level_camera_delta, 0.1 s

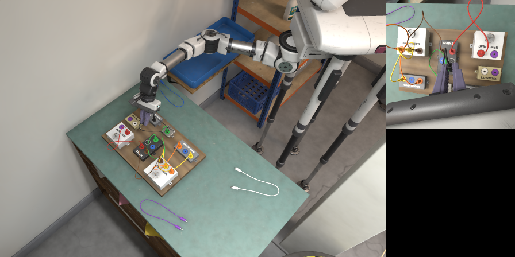R -191 1187 795, -17 92 -36, -89 2 46, 10. Base. Camera 1385, 2 84 54, 100 -2 0

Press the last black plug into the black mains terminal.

R494504496479473509490 B500500500
